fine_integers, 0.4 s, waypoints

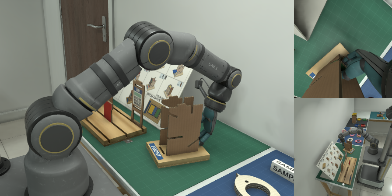R 460 20 28, -83 21 -52, 49 -18 -86, 18, tips 13 24 105, 18 54 105, 4 54 105. Base. Camera -80 -546 473, 52 76 -38, 83 -55 3
45955,1970,2778,-17883,-13192,7978,1774,1270,2391,10490,1767,5406,10538,388,5442,10506,0,0,0

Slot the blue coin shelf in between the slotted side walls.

50574,447,7626,-20080,-11606,7351,1684,1277,2433,10499,1759,5420,10538,392,5365,10582,12,-12,1
